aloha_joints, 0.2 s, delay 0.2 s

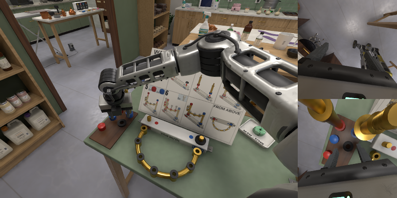R joints 91 18 -110 85 -102 69 -94, 517 -71 915, 24 -6 -97, -25 -97 0, 55. L joints 6 113 2 102 114 -94 12, 342 455 1150, 0 0 -100, 0 -100 0, 110. Torso joints 462. Base. Head -23 41. Camera 117 -33 1343, 69 -29 -66, -39 -92 0
[0.109, 1.966, 0.040, 1.781, 1.988, -1.632, 0.212, 1.00, 1.583, 0.322, -1.917, 1.479, -1.787, 1.200, -1.648, 0.50, 0.462, 0.000, 0.000, 0.000, -0.400, 0.722]

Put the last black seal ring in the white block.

[0.110, 1.966, 0.039, 1.782, 1.988, -1.632, 0.212, 1.00, 1.510, 0.298, -1.949, 1.428, -1.841, 1.140, -1.636, 0.50, 0.462, 0.000, 0.000, 0.000, -0.398, 0.722]
